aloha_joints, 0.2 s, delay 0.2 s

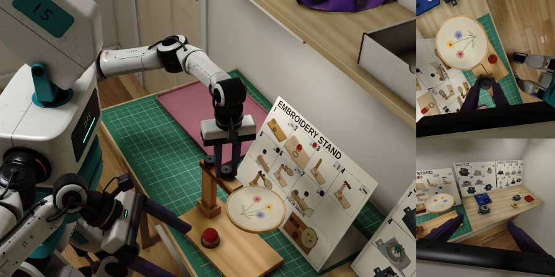R joints 79 90 -39 124 88 -79 -149, 461 -383 345, 76 7 -64, 9 -100 0, 128. L joints 108 -2 -89 54 -75 103 -12, 511 -20 236, -2 2 -100, -94 -34 2, 31. Torso joints 310. Base. Camera 621 -1086 1275, -11 75 -65, 99 14 0
[1.893, -0.030, -1.554, 0.947, -1.301, 1.793, -0.214, 0.24, 1.375, 1.578, -0.688, 2.169, 1.528, -1.381, -2.606, 1.00, 0.310, 0.000, 0.000, 0.000]

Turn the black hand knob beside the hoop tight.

[1.865, -0.029, -1.503, 0.952, -1.351, 1.818, -1.057, 0.17, 1.375, 1.577, -0.688, 2.169, 1.528, -1.381, -2.606, 1.00, 0.310, 0.000, 0.000, 0.000]
